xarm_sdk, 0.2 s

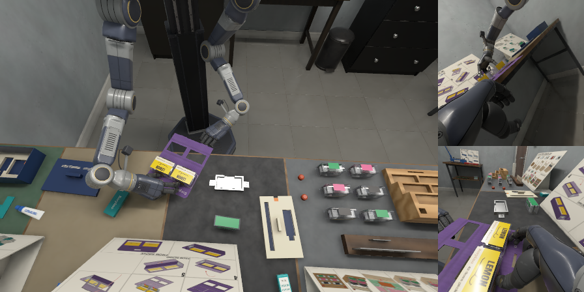R 507 -216 818, -33 39 -86, 70 71 6, 75, tips 16 1 124, 24 92 125, 6 92 125, -10 41 66, -21 40 59. L 335 -23 731, 22 -46 -86, -36 78 -51, 37, tips 15 -21 124, 21 -73 125, 4 -73 125, -12 -73 122, -27 -75 109. Base. Camera 819 -100 1570, -47 14 -87, 27 96 1
right.set_servo_cartesian([506.6, -216.3, 818.5, 176.2, -30.8, 137.6])
right.set_gripper_position(666)
right.move_thumb(15.8, 1.3, 124.2)
right.move_index(24.1, 91.6, 125.4)
right.move_middle(6.4, 91.6, 125.3)
right.move_ring(-9.7, 40.7, 65.7)
right.move_little(-21.0, 39.5, 59.5)
left.set_servo_cartesian([334.7, -22.9, 731.3, -149.4, 0.1, -155.1])
left.set_gripper_position(325)
left.move_thumb(15.3, -21.1, 124.0)
left.move_index(21.0, -72.6, 125.2)
left.move_middle(4.1, -72.9, 125.4)
left.move_ring(-12.5, -73.3, 121.6)
left.move_little(-27.3, -75.1, 109.4)
base.move(0.0, 0.0, 0.0)

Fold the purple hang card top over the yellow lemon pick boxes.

right.set_servo_cartesian([505.6, -215.9, 813.0, 176.5, -30.9, 137.3])
right.set_gripper_position(663)
right.move_thumb(14.8, 2.3, 124.2)
right.move_index(24.1, 91.8, 125.4)
right.move_middle(6.1, 91.3, 125.5)
right.move_little(-20.8, 39.5, 59.7)
left.set_servo_cartesian([336.2, -31.6, 733.9, -149.2, 0.2, -155.0])
left.set_gripper_position(324)
left.move_thumb(15.4, -20.8, 124.1)
left.move_index(21.0, -73.6, 125.4)
left.move_middle(4.1, -72.3, 125.2)
left.move_ring(-12.5, -72.9, 121.7)
left.move_little(-27.3, -74.9, 109.5)
